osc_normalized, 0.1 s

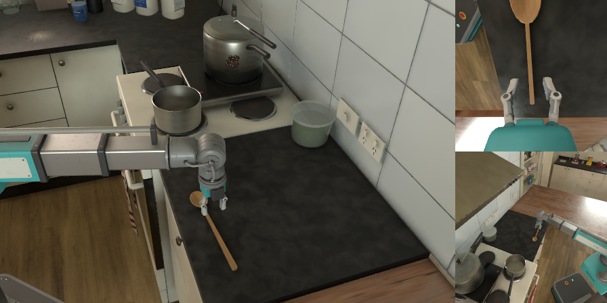R 684 348 79, 1 2 -100, 65 76 2, 39. Camera 1087 -393 952, -34 70 -63, 90 44 1

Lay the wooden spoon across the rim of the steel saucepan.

[-0.006, -0.001, -0.058, 0.000, 0.000, 0.000, -0.11]
